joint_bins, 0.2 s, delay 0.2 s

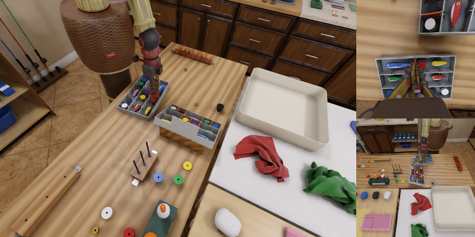R joints -16 25 47 86 0 21 -28, 526 140 78, 0 0 -100, 70 -72 0, 2. Torso joints 419. Base. Camera 1139 -46 707, -52 29 -81, 43 90 5

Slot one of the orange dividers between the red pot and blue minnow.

128 130 128 127 128 127 128 0 128 128 128 128
